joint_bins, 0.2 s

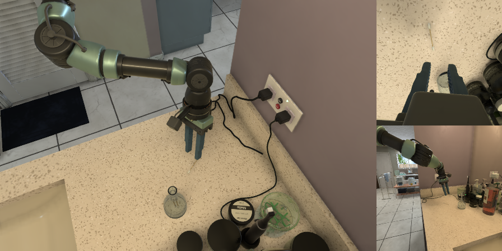R joints 64 65 -93 81 -131 86 134, 508 -225 108, 5 -27 -96, 92 -37 15, 26. Torso joints 807. Camera 635 -546 762, -22 50 -83, 92 38 -1

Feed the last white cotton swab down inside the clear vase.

107 130 118 115 121 136 126 83 128
